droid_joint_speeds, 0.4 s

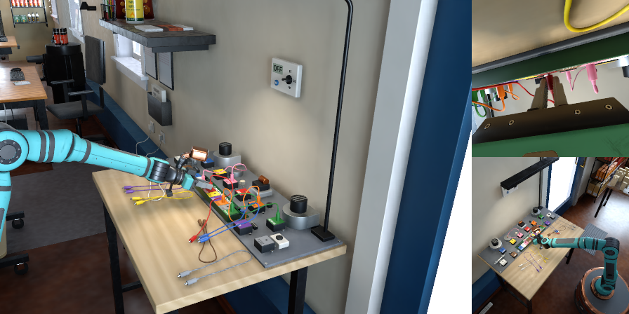R joints 3 15 104 -93 21 104, 940 -130 60, 81 -40 -43, 44 90 0, 12. Camera -128 -1201 802, 70 61 -38, 66 -75 2

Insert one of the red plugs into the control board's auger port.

[0.00, -0.02, -0.02, 0.09, 0.00, -0.10, 1.00]
